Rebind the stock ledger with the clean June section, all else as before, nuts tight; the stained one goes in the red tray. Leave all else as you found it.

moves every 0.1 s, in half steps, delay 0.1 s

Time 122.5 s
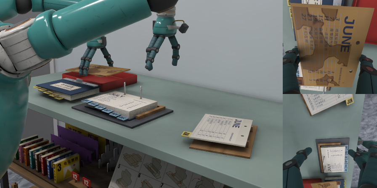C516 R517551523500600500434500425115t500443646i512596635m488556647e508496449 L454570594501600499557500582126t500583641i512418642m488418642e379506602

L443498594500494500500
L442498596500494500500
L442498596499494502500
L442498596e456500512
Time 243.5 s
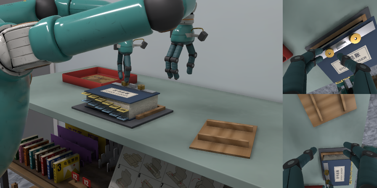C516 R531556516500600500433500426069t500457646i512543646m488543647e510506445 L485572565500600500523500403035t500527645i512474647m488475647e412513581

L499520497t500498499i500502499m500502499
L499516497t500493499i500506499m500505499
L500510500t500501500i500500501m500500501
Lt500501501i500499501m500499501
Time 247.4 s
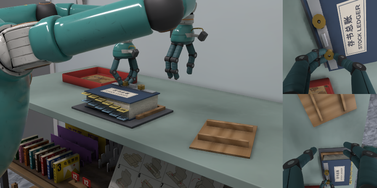C516 R531556516500600500433500425069t500457646i512543646m488543647e510506445 L484576566500600500414500450014t500516644i512484646m488487646e411517582

L502498496500508500500
hold
hold
Lt500478490i500519492m500514494
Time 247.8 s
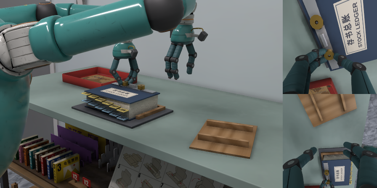C516 R531556516500600500433500425069t500457646i512543646m488543647e510506445 L484576566500600500411500454015t500517645i512483647m488487646e411517582

L502496496t500492497i500507498m500505498
Lt500501500i500499500m500499500
L502494496t500502500i500498500m500498500
L502492496t500503500i500497500m500497500
L501486498t500503500i500497500m500497500
L501468498t500513500i500488500m500486500
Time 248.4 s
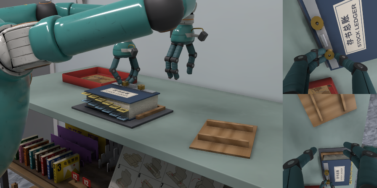C516 R531556516500600500433500426069t500457646i512543646m488543647e510506445 L485574565500600500411500454022t500521645i512480647m488482647e412516582

L497448501t500520500i500481500m500474499
L488434505t500520501i500479500m500476500
L474432512t500513500m500485500
L450446525m500495500
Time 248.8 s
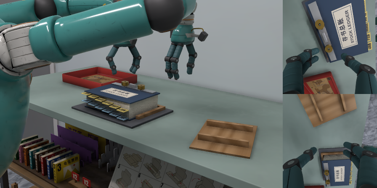C516 R531556516500600500433500426069t500457646i512543646m488543647e510506445 L482561566500600500411501454065t500542646i512460647m488458647e409510583

L425462535e438470563
L407476544499500502500e418472573
L399482547e409478572
L397486548e408490566
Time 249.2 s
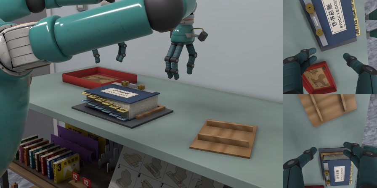C516 R531556516500600500433500425069t500457646i512543646m488543647e510506445 L464555575501600500411501454069t500544645i512457647m488457647e393504598

L398484548e405494558
L402486546e407496548
L411488541e413494538
L433490532
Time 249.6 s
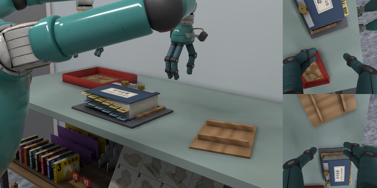C516 R531556516500600500433500425069t500457646i512543646m488543647e510507445 L443552584501600500411501454069t500544645i512457647m488457647e372503608

L456492521
L478496509
hold
hold
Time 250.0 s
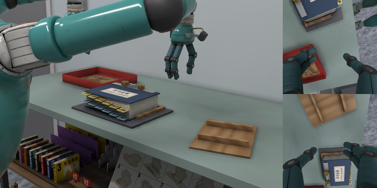C516 R531556516500600500433500426069t500457646i512543646m488543647e510506445 L437551587500600500411500454069t500544645i512457647m488457647e366502610

hold
hold
hold
hold
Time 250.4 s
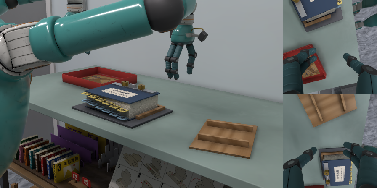C516 R531556516500600500433500426069t500457646i512543646m488543647e510506445 L437551587500600500411500454069t500544645i512457647m488457647e366502610

hold
hold
hold
hold
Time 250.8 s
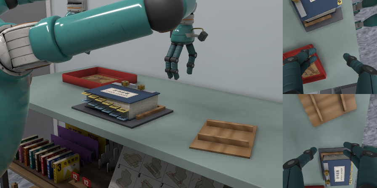C516 R531556516500600500433500425069t500457646i512543646m488543647e510506445 L437551587500600500411500454069t500544645i512457647m488457647e366502610

done
